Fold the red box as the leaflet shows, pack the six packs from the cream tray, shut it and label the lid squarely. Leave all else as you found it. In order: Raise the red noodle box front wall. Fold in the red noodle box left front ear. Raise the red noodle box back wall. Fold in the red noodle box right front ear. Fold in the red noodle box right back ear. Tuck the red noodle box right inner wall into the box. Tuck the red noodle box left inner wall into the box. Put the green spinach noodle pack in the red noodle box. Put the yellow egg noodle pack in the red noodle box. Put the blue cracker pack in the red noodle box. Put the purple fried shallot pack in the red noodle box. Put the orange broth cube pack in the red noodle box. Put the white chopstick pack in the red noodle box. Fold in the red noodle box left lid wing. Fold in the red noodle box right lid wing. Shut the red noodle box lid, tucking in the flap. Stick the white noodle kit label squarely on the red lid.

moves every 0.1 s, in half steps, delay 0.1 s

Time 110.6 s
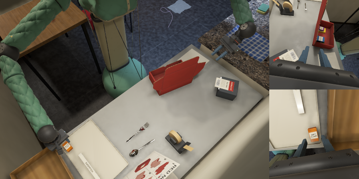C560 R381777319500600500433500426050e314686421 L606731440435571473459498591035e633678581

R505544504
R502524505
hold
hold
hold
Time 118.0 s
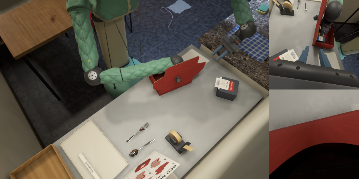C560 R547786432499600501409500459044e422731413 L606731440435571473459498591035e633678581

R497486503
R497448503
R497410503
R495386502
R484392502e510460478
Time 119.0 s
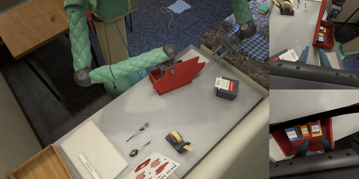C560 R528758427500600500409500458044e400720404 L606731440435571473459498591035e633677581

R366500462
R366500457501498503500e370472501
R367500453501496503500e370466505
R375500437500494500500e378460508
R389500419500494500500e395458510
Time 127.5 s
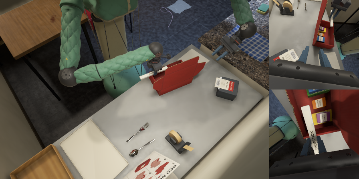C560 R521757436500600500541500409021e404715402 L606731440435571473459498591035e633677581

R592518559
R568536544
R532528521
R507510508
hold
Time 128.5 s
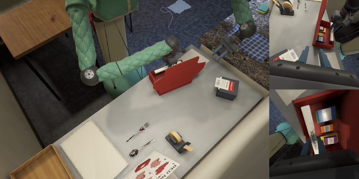C560 R540763447501600500541499409021e421719406 L606731440435571472459498591035e633677581

hold
hold
R497534501
R497570501
R497590501
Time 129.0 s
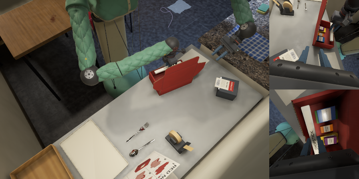C560 R540770447501600500541500409021e420722407 L606731440435571473459498591035e633677581

R498586499
R497566501
R497542501
R497518501
hold
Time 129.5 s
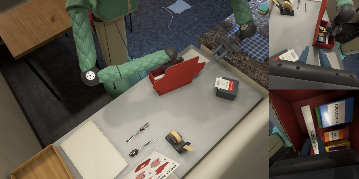C560 R540785447501600500541500409021e418728411 L606731440435571473459498591035e633677581

R497498501
hold
R497498501500500500510
R497496501
R497494501
R497492503
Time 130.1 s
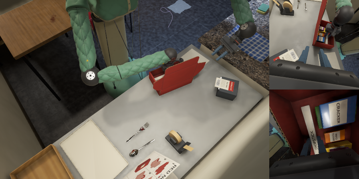C560 R540786447501600500541499409031e418728411 L606731440435571473459498591035e633677581

R497484503
R497452501499500497500
R498416499e514466480
R496394498
R491394496
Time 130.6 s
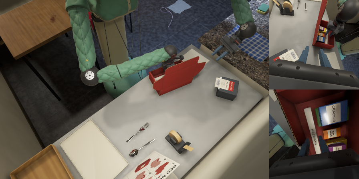C560 R540771447502600499541498409031e419722407 L606731440435571473459498591035e633678581

R470408484506500492500
R445418466510500483500
R417438452511500474500
R402452445514500469500
R398460443517500468500
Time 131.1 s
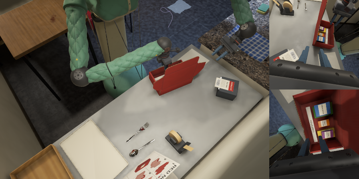C560 R528753439516599505541499409031e393717402 L606731440435571473459498591035e633678581

R399460441517500468500
R402460440515500467500e334472522
R405460438515500467500 L499500502
R429458424515500467500 L490506498
R456458403516500465500 L480516495498500499500
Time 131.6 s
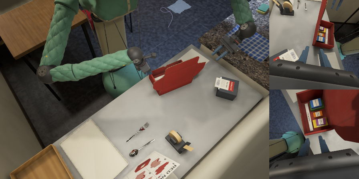C560 R503743423543588519541500409031e351709408 L606731440435571472459498591035e633678581

R489460388516500465500 L475520491
R516466387514500469500 L477522492
R534486414511500476500 L479522493498502499500
R540506450507500484500 L479520497
R527510484 L485508500
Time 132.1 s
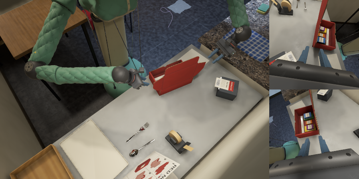C560 R505737397564571529541501409031e347711410 L600738437435571472460499592035e632681579

hold
hold
hold
hold
hold
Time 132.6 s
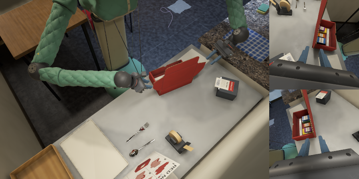C560 R507738397565570529541500409031e348712410 L599738438435571472460500592035e632681579

hold
R500498500
hold
hold
hold
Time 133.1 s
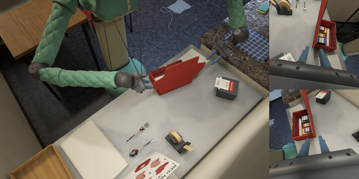C560 R507738397565570529541500409031e348712410 L599738437435571472460500592035e632681579

R508510506500500500504 L488508497500498500500
R519522511 L476520494e495510476
R527528514 L468528492
R527526512 L471526491500498500500
R525528513500498500500 L470526493
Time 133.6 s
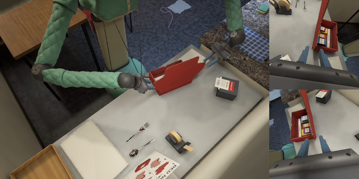C560 R512743399565571529541500409035e353715410 L594743436435571471459499591035e632683577

R522526514 L472524494500498500500
R513514510 L481514498
hold
hold
hold
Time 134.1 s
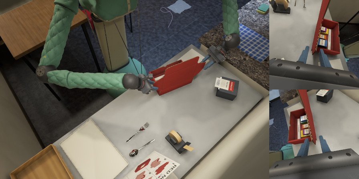C560 R515747400564571530542500409035e356718410 L591747435435571471458499591035e631685576

hold
hold
L498496499
hold
hold
L497496501
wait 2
R497496501500500500465 L499496502500500500465
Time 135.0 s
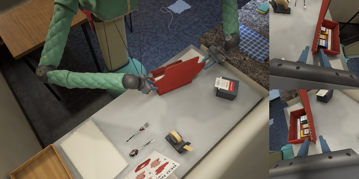C560 R515747400564571530542500409035e356718410 L591747434435571471458499591035e631685576

hold
hold
L497498501
hold
hold
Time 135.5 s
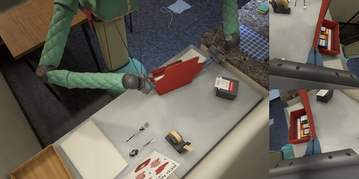C560 R515747400564571530542501409002e356718410 L591747434435570471458499591002e631685576

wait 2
R496498509500520500500e493498501 L493498510501480498500
R494498519500540500500e478504510 L487498518501460498500
R492498532497558501500e480540530 L481498527501442498500e509478559
R493500534499566502500e493560541 L479500528501436498500e509468552
R499500532500562500500 L477500522501438498500e509456535
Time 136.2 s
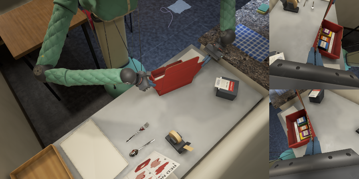C560 R514747404570571509512500401002e350723416 L589747438448571453433500574002e633680589

R503500523500552500500 L480500515501448498500
R504500520500548500500 L480500511503454499500
R504500520498544499500 L478500510500458500500e497520512
R505500522496544498500 L475502511498458499500e492550514
R506502525496544498500 L475502513496456498500e489560510
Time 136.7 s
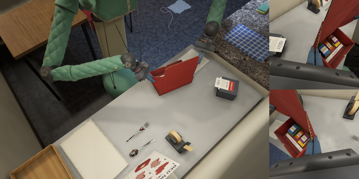C560 R514747410567570476467499406002e355736423 L584747441475571434407501537002e633679596

R509502524497546497500 L475502513496456500500e488556501
R511504525495552496500 L469504510494450499500e485566489
R514504526494556495500 L466504507494444499500e482576477
R516504527493560492500 L465506504491440500500e477586463
R516506527492560490500 L466508502487440501500e471590452
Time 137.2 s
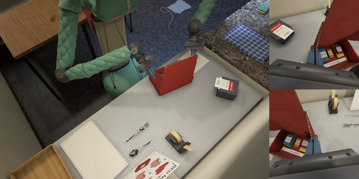C560 R517748416551566445428497430002e374755434 L578747444509566426400503491002e629696595

R514508528489556486500 L465510504481444498500e469592453
R510510526485548484500 L467512505477452498500
R504514526480532482500 L474516510474468495500
R496520524471516482500 L479522517467484490500
R489524524466506483500e472512523 L484526521465494486500
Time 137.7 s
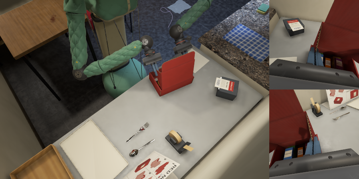C560 R520751422531550419406502465002e386768448 L571751445541550424412498452002e621716590

R487524523465502484500e467506516 L487526523465498484500
R490524517465500484500e466502511 L491526520468502483500
R492526514466498487500e470500508 L492528518470502484500
R491524511467496490500e472498505 L495528515472504483500
R489524510471494491500e471496500 L496526514475506482500
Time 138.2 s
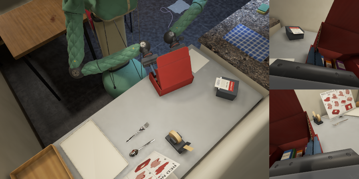C560 R518758427536520409407504464002e376768451 L569757450545520413412496453002e615726599

R490514507478496495500 L495518511483506488500
R494506504 L495508506494502495500
R497498501498500499500
hold
R497496501500500500540
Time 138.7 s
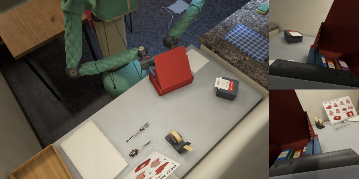C560 R517761428539507408408502461002e373768451 L569760451544507410410498456002e613728602

R497496501500500500540 L497500501500500500500
R497498501500500500540
R497498501500500500529
hold
hold
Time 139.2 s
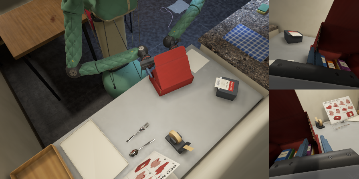C560 R517761428539507408408502461050e373768451 L569761451543507410410498456002e613728602

hold
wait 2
R485496528
R470492567e487512525
R463480587504492511500e477504516
R469464578509480524500e474486490
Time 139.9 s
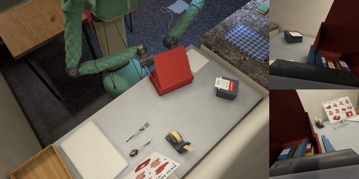C560 R514760437540508408408502460050e370769455 L569761451543507410410498456002e613728602

R481452557514468537500e479468460
R492444533519462546500e490454434
R496442523519458550500e505442417
R496438523520454553500
R497440521520454553500
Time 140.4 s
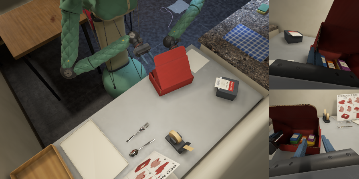C560 R510746449558542430432476430050e368757439 L569761451544507410410498456002e613728602

R499440517520456553500
R505442513522456554500
R512446508522456554500
R518448499520456553500e583420417
R526448492521454556500e592418423
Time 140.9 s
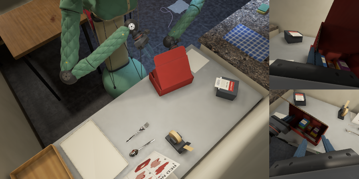C560 R512734452553574459473469409050e383740418 L569761451544506410410498456002e613728602

R531448485521456556500
R532448482522456554500
R531448479522456554500
R531450479520456553500
R537470471518464543500e584426465
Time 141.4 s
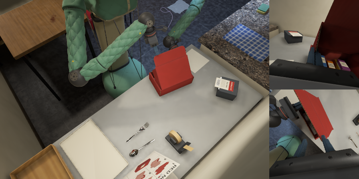C560 R520722448520598490524486404050e409721405 L569761451543506410410498456002e613728602

R544498461514472533500e557412462
R547526453507484519500e529406460 L497498501
R545544452e512406464
R528546473500500500500e502424472
R503536503e497464488
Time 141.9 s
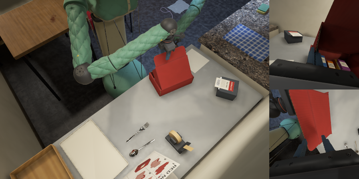C560 R533728437499600500542500409050e417698396 L569761451543506410410498456002e613728602

R490530522e496500500
R488532523
R491534516
R493538510
R497538503
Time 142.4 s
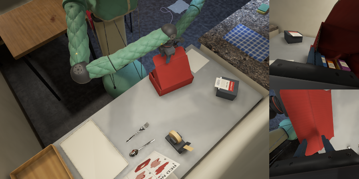C560 R531735441500600500542500409050e415700396 L569761451543506410410498456002e613728602

R499536497
R500534491
R501530487
R503526484
R505526485
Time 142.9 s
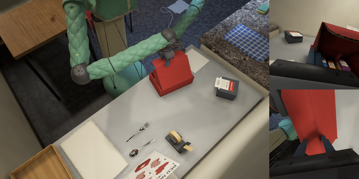C560 R532742440500600500542501409051e414703397 L569761451544506410410499456002e613728602

R505526485
R504522486
R500518489
hold
hold
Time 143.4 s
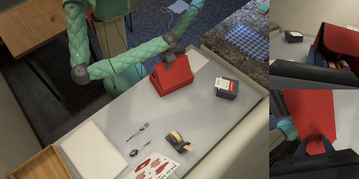C560 R533745437500600500542500409051e414704398 L569761451544507411411499455002e613728602

hold
hold
R496504500500502500490
R496504500500502500490
R497504501500500500490
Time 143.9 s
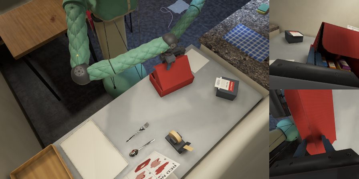C560 R533746436500600500542500409045e414704398 L569761451544507411410499456002e613728602

R497506501500500500490
hold
hold
hold
hold
L498496499500500500518
